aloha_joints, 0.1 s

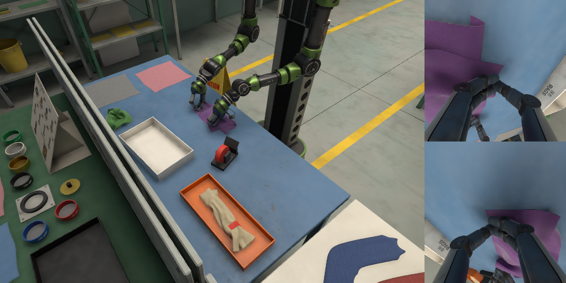R joints -14 -8 93 -16 -25 -144, 540 -101 14, 35 23 -91, -94 12 -33, 0, tips 0 -2 142, 12 -4 143, -12 1 145. L joints -18 -4 92 -22 -29 -137, 560 67 32, 35 -23 -91, 94 12 33, 0, tips 0 4 143, 12 -2 145, -12 -3 146. Torso joints 698. Base. Camera 1140 888 944, -40 -57 -72, -80 60 -3
[-0.321, -0.070, 1.599, -0.389, -0.501, -2.395, 0.00, 0.000, 0.004, 0.143, 0.012, -0.002, 0.145, -0.012, -0.003, 0.146, -0.243, -0.137, 1.616, -0.288, -0.429, -2.516, 0.00, 0.000, -0.002, 0.142, 0.012, -0.004, 0.143, -0.012, 0.001, 0.145, 0.698, 0.000, 0.000, 0.000]

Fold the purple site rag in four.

[-0.320, -0.066, 1.588, -0.394, -0.494, -2.390, 0.00, 0.000, 0.005, 0.144, 0.012, -0.005, 0.146, -0.012, -0.004, 0.146, -0.243, -0.136, 1.608, -0.285, -0.427, -2.515, 0.00, 0.000, 0.014, 0.133, 0.012, -0.011, 0.139, -0.012, -0.011, 0.138, 0.697, 0.000, 0.000, 0.000]
